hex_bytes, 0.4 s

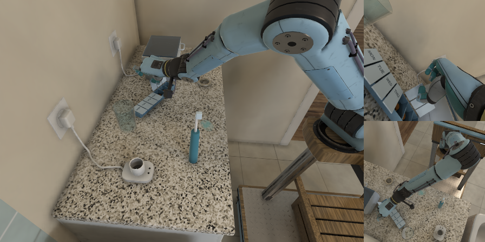R -135 485 724, -30 78 54, -88 -45 15, 22, tips 17 21 107, 17 73 108, 6 43 74, -10 40 66, -22 39 59. Camera 563, 1 71 71, 100 -1 0

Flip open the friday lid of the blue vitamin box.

74F7794F9800800800AB57EE79783D7E886A834800800800800800800800800800
